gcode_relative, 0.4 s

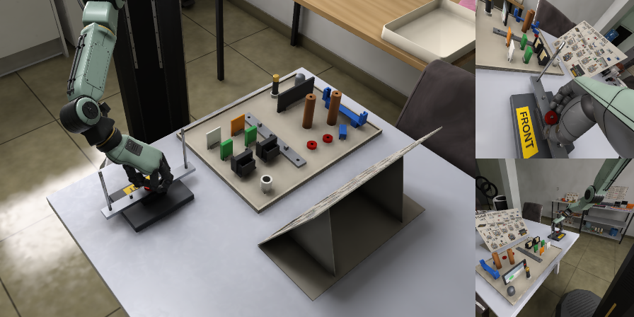R 605 73 831, 0 0 -100, 17 99 0, 39, tips 19 27 149, 31 85 150, 8 85 150, -14 49 79. Base. Camera 1455 265 1778, -70 3 -71, 4 100 1

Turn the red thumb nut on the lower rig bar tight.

G91 G1 X0.0 Y0.0 Z0.0 A0.0 B0.0 C1.2 S37.1
M100 (thumb) 0.0 1.4 0.0
M100 (index) 0.0 -1.7 0.5
M100 (middle) 0.0 -1.3 0.0
